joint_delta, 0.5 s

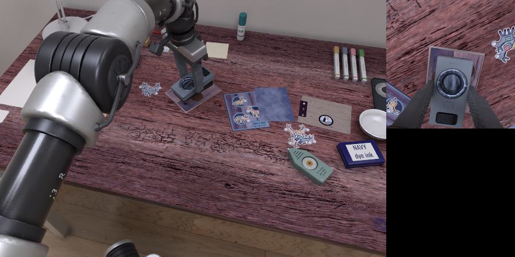R joints -43 71 -2 40 -3 62 36, 568 474 50, 14 2 -99, -13 99 0, 58. Torso joints 156. Camera 241 -93 690, 30 52 -80, 85 -52 -2

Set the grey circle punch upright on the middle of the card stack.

R498509500490500498501490
